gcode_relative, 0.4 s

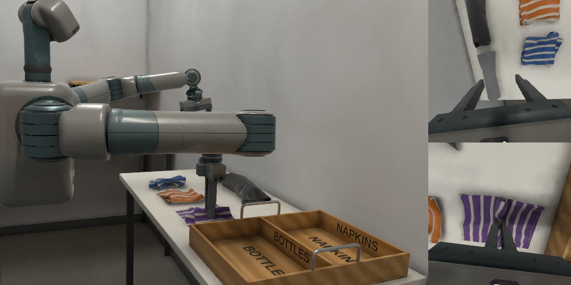R 537 -4 25, 0 0 -100, -5 -100 0, 8. L 689 489 188, 17 0 -99, -99 0 -17, 90. Base. Camera 49 -1138 445, 39 91 -16, 92 -39 4

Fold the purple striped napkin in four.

T1 G91 G1 X-0.3 Y-0.5 Z35.6 A0.0 B0.0 C0.0 S5.3
